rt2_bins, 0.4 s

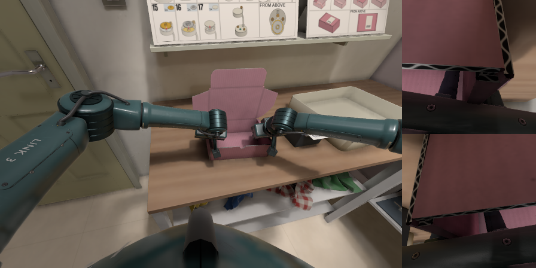R 573 -252 28, 56 -3 -83, -5 100 -8, 32. L 567 -27 26, 55 9 -83, 2 99 12, 24. Base. Head 0 43. Camera 109 0 469, 73 0 -68, 0 -100 0

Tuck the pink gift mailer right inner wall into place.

0 128 129 143 141 129 128 173 128 128 128 128 128 128 200 128 128 128 128 128
